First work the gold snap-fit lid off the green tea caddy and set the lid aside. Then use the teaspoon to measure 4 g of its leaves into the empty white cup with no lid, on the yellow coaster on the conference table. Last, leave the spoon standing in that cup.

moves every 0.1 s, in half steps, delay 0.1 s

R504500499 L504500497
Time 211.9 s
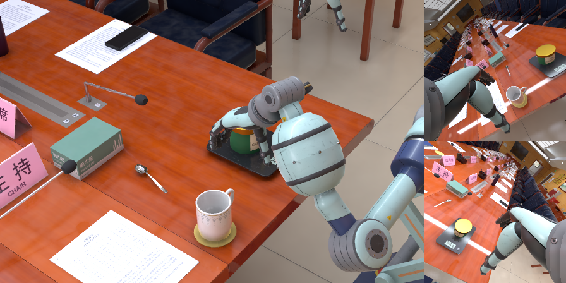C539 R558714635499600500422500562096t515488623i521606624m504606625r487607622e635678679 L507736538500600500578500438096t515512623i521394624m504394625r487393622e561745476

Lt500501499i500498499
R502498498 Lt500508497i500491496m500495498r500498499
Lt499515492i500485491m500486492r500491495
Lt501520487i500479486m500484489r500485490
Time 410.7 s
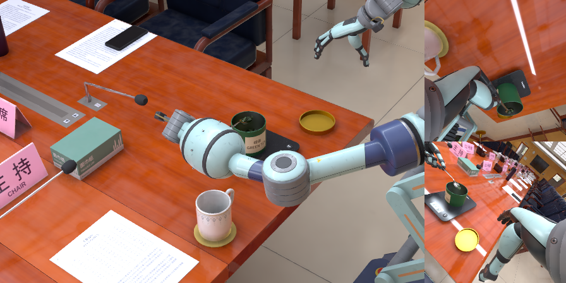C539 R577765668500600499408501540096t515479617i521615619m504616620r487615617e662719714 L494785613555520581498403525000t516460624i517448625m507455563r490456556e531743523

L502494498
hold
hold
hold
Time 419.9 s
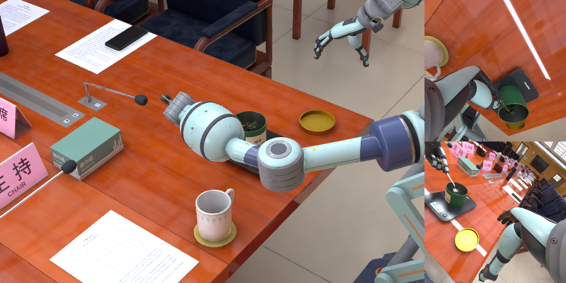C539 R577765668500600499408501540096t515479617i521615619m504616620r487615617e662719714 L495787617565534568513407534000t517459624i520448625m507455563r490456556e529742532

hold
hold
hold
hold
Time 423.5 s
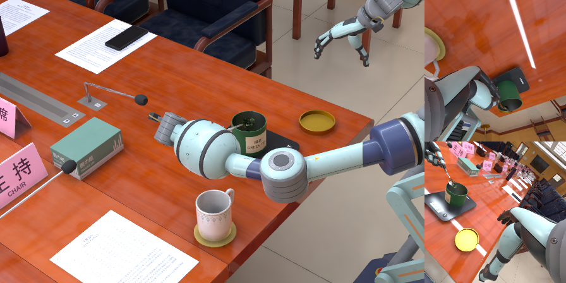C539 R577765668500600499408501540096t515479617i521615619m504616620r487615617e662719714 L492783613560513579495402520000t512458623i520449624m507455563r490456556e530745527

hold
hold
hold
hold
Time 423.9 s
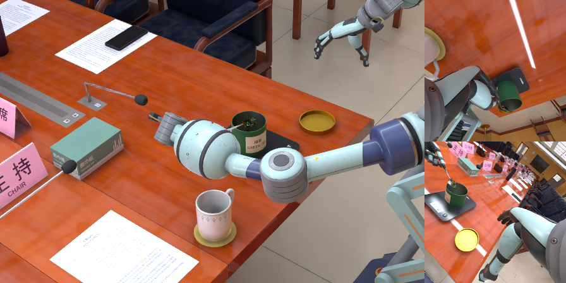C539 R577765668500600499408501540096t515479617i521615619m504616620r487615617e662719714 L492783613560513579495402520000t512458623i519449624m507455563r490456556e530745527

Lt511482493
hold
hold
hold
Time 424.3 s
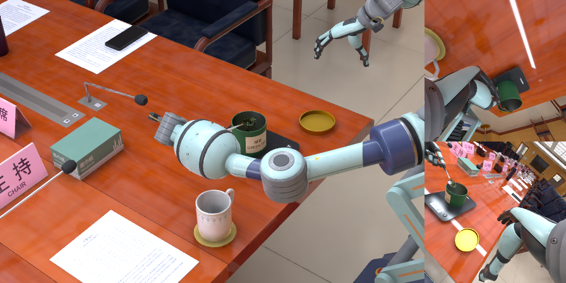C539 R577765668500600499408501540096t515479617i521615619m504616620r487615617e662719714 L492783613560513579495402520000t513458623i519449624m507455563r490456556e530745527

Lt511482492
hold
L504496497
L498488502493500507500t512482492
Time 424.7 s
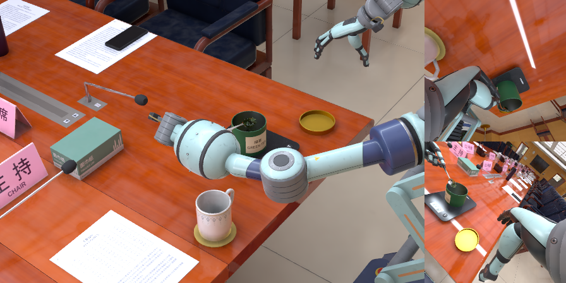C539 R577765668500600499408501540096t515479617i521615619m504616620r487615617e662719714 L492783613560513579495402520000t513458623i519448624m507455563r490456556e530745527

L493478509482500515500
L494472515479500520500
L495472519477500520500
L501480518477500520500
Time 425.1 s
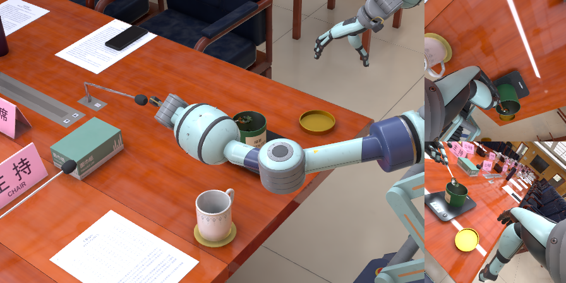C539 R577765668500600499408501540096t515479617i521615619m504616620r487615617e662719714 L490779615558530576507405532000t515459623i519448625m507455563r490456556e529741529

L509486517477500522500
L517490516477500522500
L521494517477500522500
L523496521477500520500
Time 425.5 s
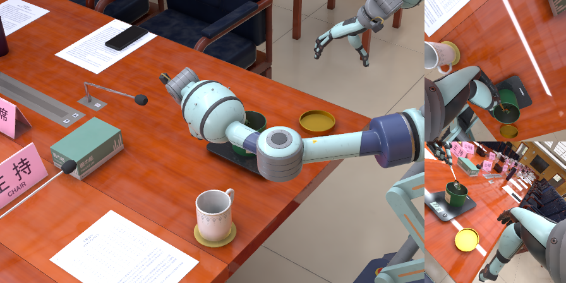C539 R577765668500600499408501540096t515479617i521615619m504616620r487615617e662719714 L491778619551552568521415548000t516459624i519448625m507455563r490456556e528735533

L523500521479500520500
L521504519482500517500e497488545
L521510515488500512500e497494543
L518512511493500507500e498500537
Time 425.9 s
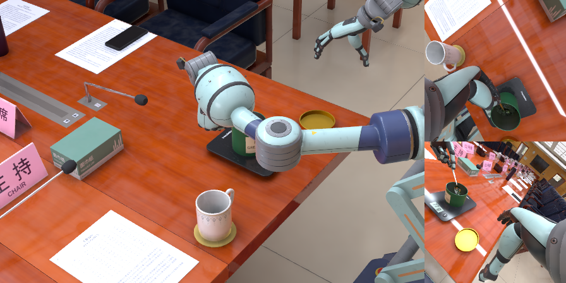C539 R577765668500600499408501540096t515479617i521615619m504616620r487615617e662719715 L495779623544567560531426559000t516459624i519448625m507455563r490456556e528732536

L516516510496500503500
L516516510498500500500
L516516510498500502500
L515516508498500502500
